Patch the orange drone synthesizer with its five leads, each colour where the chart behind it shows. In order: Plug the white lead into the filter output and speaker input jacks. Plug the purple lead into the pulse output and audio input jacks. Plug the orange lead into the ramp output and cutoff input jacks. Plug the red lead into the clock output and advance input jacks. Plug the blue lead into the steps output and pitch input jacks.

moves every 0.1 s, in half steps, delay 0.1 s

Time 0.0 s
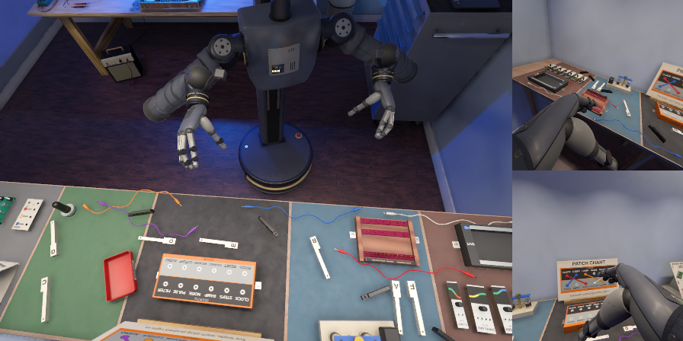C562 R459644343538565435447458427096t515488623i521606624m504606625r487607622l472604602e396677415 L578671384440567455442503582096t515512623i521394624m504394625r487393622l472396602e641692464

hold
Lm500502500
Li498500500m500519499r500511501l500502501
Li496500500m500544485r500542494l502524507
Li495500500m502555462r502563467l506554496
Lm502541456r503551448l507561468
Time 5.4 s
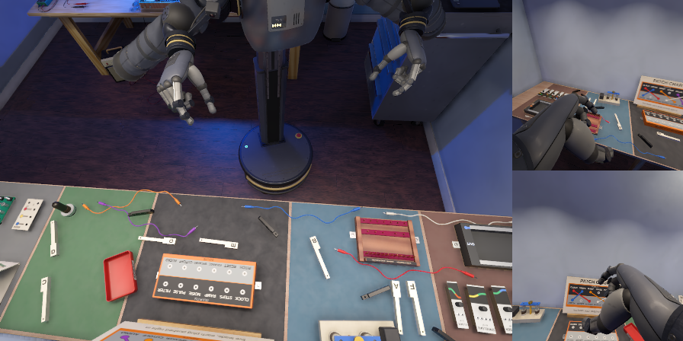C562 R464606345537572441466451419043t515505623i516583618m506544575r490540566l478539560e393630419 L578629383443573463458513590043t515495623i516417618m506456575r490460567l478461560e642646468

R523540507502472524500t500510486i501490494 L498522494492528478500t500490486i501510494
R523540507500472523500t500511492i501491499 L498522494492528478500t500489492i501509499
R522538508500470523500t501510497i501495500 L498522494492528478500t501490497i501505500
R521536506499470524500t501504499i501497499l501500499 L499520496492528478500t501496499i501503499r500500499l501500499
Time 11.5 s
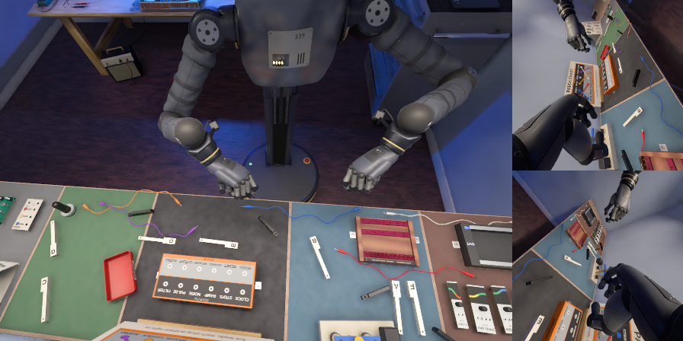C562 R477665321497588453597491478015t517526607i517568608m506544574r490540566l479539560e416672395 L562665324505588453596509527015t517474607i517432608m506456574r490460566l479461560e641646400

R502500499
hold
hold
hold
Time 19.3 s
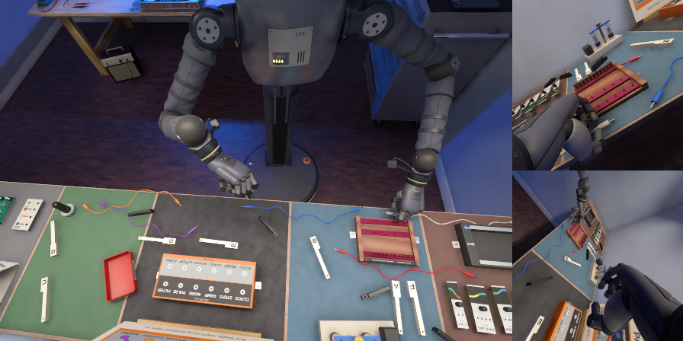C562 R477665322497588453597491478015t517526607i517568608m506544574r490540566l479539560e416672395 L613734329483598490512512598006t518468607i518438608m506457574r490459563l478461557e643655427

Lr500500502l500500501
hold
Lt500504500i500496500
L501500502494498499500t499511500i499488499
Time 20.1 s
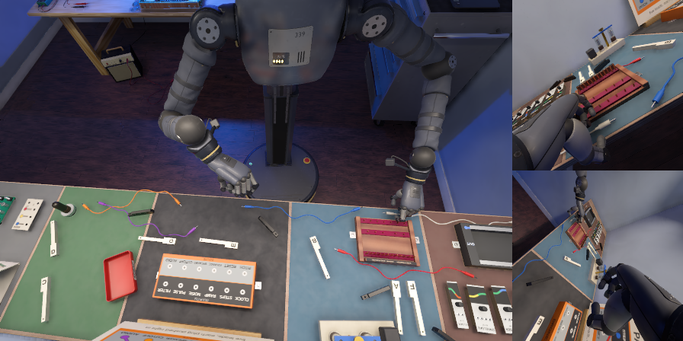C562 R477665322497588453597491478015t517526607i517568608m506544574r490540566l479539560e416672395 L613734329484597482511520597025t517481608i517425607m506457574r490459566l478461559e642656430

L500506503487498497500
L500510503487498497500
L501512504486498499500
L499512506486498499500
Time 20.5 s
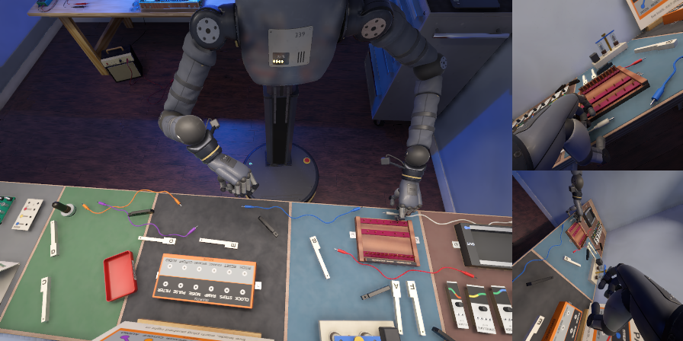C562 R477665322497588453597491478015t517526607i517568608m506544574r490540566l479539560e416672395 L613735329486595472510529595026t516482606i516425607m506457574r490459566l478461559e639661435

L501514504489498499500
L500518503493500498500
L500518500497500500500
L500516500
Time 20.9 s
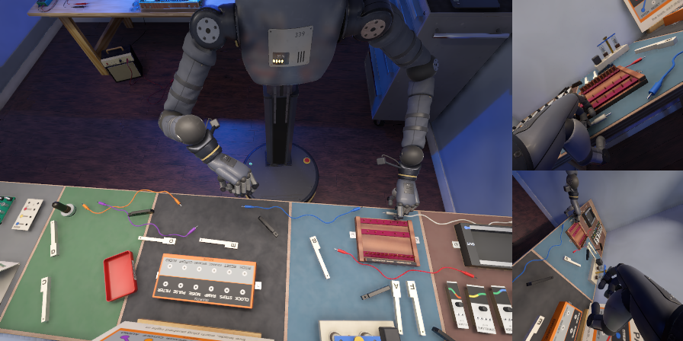C562 R477665322497588452597491478015t517526607i517568608m506544574r490540566l479539560e416672395 L613738330487593466510536593026t516482606i516425607m506457574r490459566l478461559e636665438

L500512500
L501510504
L502510509
L502506512512500498500
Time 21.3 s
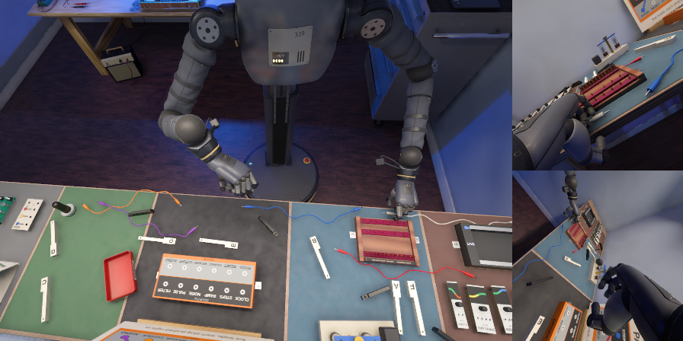C562 R477665322497588452597491478015t517526607i517568608m506544574r490540566l479539560e416672395 L613740331487593465510537593026t516482606i516424607m506457574r490459566l478461559e636665437

L503498510520502496500
L502494512527502496500
L500494510532502495500
L501494507533504496500
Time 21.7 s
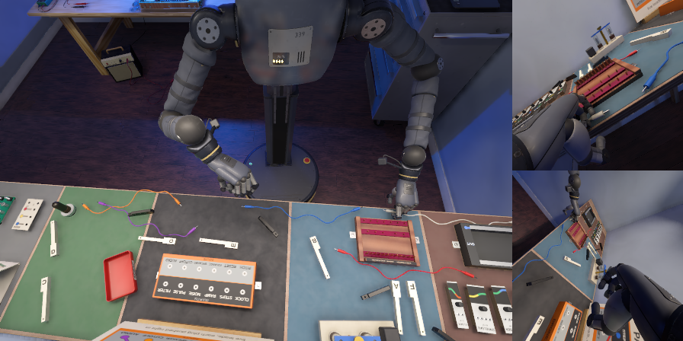C562 R477665322497588452597491478015t517526607i517568608m506544574r490540566l479539560e416672395 L614740333489597480511522597026t516482606i516424607m506457574r490459566l478461559e638662436

L503496503532504498500
L501498502522502498500
hold
hold
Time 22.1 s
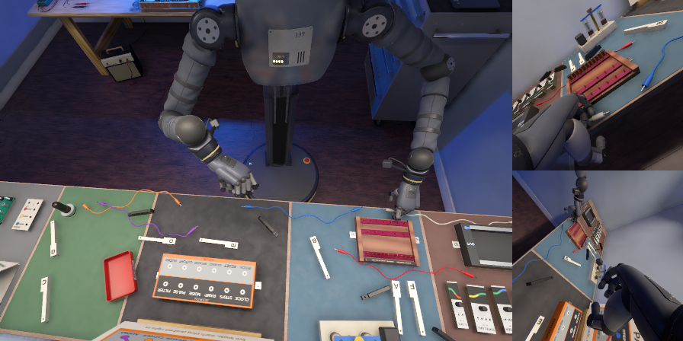C562 R477665322497588453597491478015t517526607i517568608m506544574r490540566l479539560e416672395 L614739334491600498513503599026t516482606i516424607m506457574r490459566l478461559e642657429

hold
Li500501501
hold
Lt500498501i500503501
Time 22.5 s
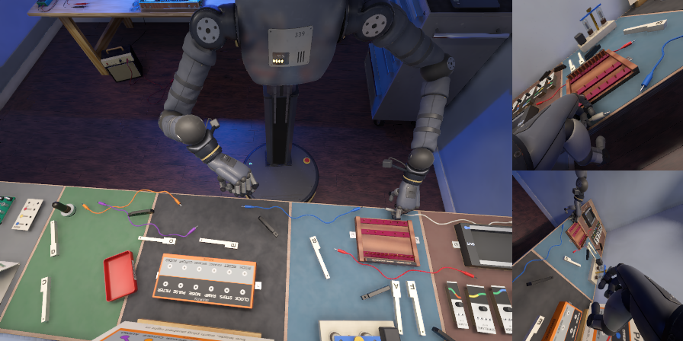C562 R477665322497588452597491478015t517526607i517568608m506544574r490540566l479539560e416672395 L614739335491600498513503599026t516482606i516425607m506457574r490459566l478461559e642657429

L499502498502500499500t500498500i500502500l501500500
L500502497t500496499i500505499m500500497r500500497l501500498
L499502496503500500500t501494498i501506498
L498500494503500500500t501496499i501504499m500500497r500500497l501500497
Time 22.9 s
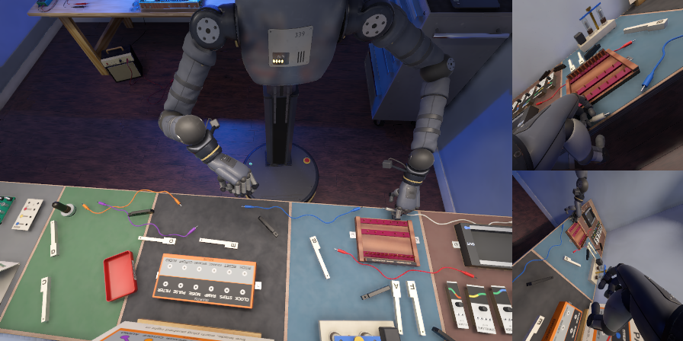C562 R477665322497588452597491478015t517526607i517568608m506544574r490540566l479539560e416672395 L614739334491600499513502599021t516479606i517428607m506457572r490459565l479460558e641657428

L499500493t501495499i501504499m500500497r500500497
L499498493502500499500t500497500i500502500m500500497l501499498
L499498493t500500502i500501502m500500504r500500504l500501504
L499498493t500499502i500503502l500501504
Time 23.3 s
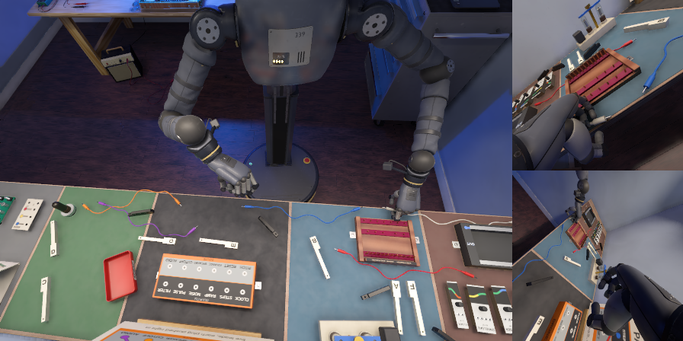C562 R477665322497588453597491478015t517526607i517568608m506544574r490540566l479539560e416672395 L614739333492600501513500599013t517473605i518433606m506457569r490459562l479460555e641658427

L499500493t501497501i500503502
L499502493i500504501r500500501
L498502494t500496500
L498504494i500499500
